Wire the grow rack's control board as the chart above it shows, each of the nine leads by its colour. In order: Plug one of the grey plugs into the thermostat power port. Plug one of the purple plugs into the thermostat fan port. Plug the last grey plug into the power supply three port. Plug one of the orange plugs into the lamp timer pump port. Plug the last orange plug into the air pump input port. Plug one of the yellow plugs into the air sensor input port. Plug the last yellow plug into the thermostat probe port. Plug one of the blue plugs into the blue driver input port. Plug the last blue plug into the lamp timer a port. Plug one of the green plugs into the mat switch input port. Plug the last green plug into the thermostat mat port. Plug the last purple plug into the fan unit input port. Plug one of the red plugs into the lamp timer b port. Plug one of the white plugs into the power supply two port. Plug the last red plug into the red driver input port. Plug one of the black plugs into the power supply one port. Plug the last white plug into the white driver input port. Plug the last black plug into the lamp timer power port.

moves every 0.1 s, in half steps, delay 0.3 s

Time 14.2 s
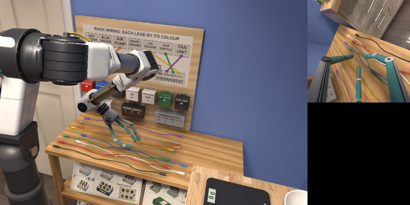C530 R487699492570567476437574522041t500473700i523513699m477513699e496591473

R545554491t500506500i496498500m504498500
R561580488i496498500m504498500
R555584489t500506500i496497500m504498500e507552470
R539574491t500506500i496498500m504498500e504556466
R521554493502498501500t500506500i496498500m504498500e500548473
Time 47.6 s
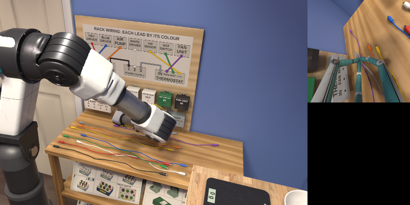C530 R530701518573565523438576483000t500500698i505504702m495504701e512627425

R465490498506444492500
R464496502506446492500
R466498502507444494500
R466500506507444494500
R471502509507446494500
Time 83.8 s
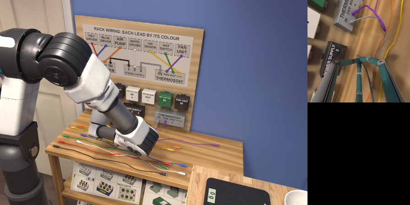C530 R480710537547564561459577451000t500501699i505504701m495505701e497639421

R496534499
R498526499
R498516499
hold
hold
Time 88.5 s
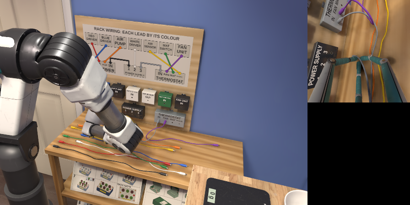C530 R480718538556566550451575456009t500489699i510506699m491505700e484643428

Rt500499500i495497500m505497500
Rt500499500m506496499
Ri494496499
Ri493496499
hold
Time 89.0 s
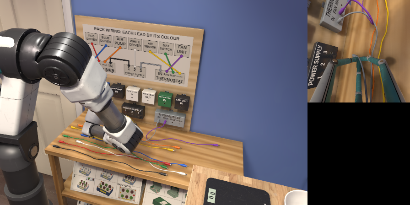C530 R480718538556566550451575456001t500493700i507504700m496503701e483643428

Rt500507498i491496496m510496496
Rt500510497i488494494m514494494
hold
hold
R500500498t500508497
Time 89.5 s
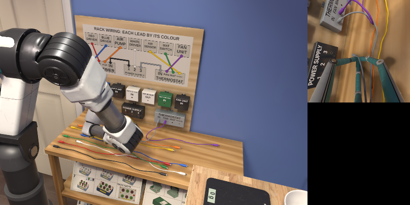C530 R480718538556566550451575456000t500492700i505502701m496500701e483643428

hold
hold
R498500499
hold
Rt500508497i488494495m515493494
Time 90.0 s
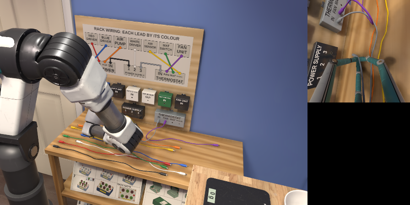C530 R480718538556566550451575456000t500493700i505502701m496501701e483643428

R498496499t500509497i486493494m516492493
R498492499t500510496i485492493m518491492
R498486499t500511495i484492492m519491491
R498478499t500512495i482491491m520490490
R497468497t500513495i481490491m522489490
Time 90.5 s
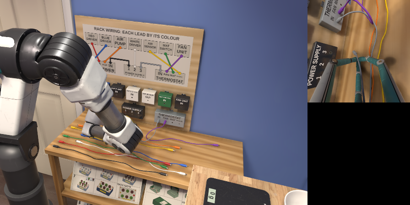C530 R480718538556566550451575456000t500493700i505502700m496501701e483643428

R497456495t500514495i480489491m523488489
R496454493t500515494i479489489m524487488
R498458492t500516494i477488489m525487487
R498470492m526487487
hold
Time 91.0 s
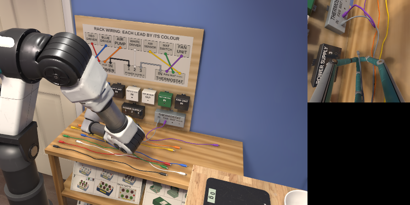C530 R479712538556566550451575456000t500494699i504501700m496501701e485642427

hold
hold
hold
hold
hold
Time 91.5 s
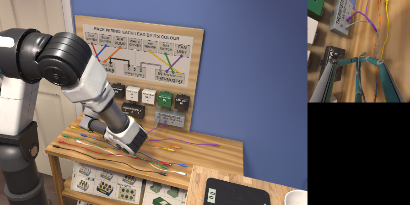C530 R480708537556566550451575456000t500494699i504502700m497501701e487642426

R493504504498504500500
R488510511499506502500
R480520521499510502500
R475528526499514502500
R470532530497516503500
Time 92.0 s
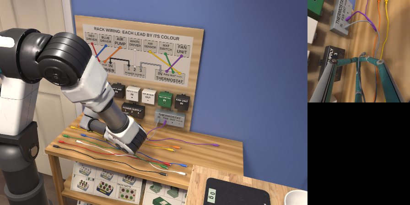C530 R479709537556567549450575456000t500494699i504502700m497501701e487642427

R468530530497516503500
R471524527499514502500
R474518520499512502500
R479512515499510502500
R484508510500508502500
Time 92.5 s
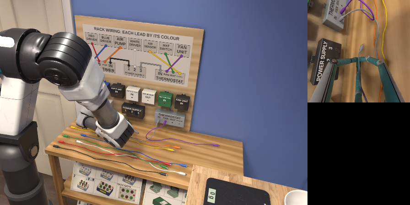C530 R474715543560569542444573460000t500494699i504502700m497501701e475643435

R489504507
R495500503500502500500
hold
hold
hold
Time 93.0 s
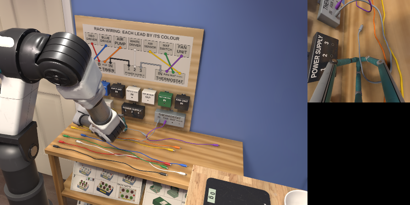C530 R471718546561570538441572464000t500494699i504502700m497501701e466642441

R500496498
hold
hold
hold
hold
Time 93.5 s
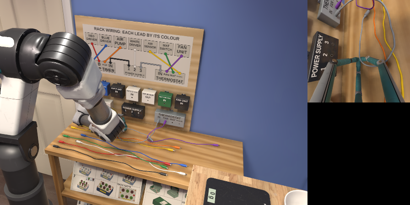C530 R471718546561570537440572463000t500494699i504502700m497501701e465642442

hold
hold
hold
hold
hold
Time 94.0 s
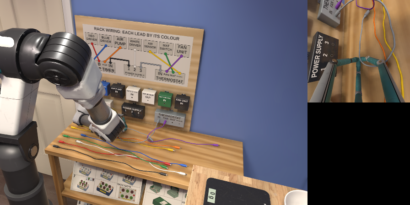C530 R471718546561570537440572463000t500494699i504502700m497501701e465642441

hold
hold
hold
hold
hold
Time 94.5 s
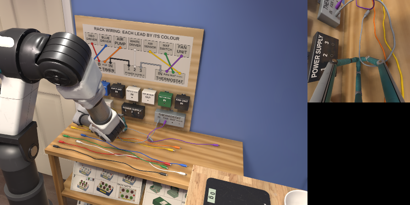C530 R471718546561570537440572463000t500494699i504502700m497501701e465642441

hold
hold
hold
hold
R496498499
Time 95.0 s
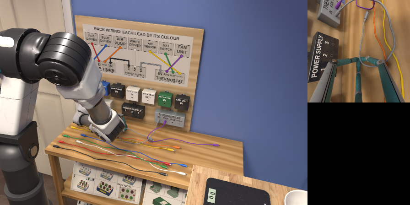C530 R471718546561570537440572463000t500494699i504502700m497501701e465642441

R490498500
R481498505500502500500
R469496509
R458496514500504502500
R452496515499504502500
R450496516499506502500
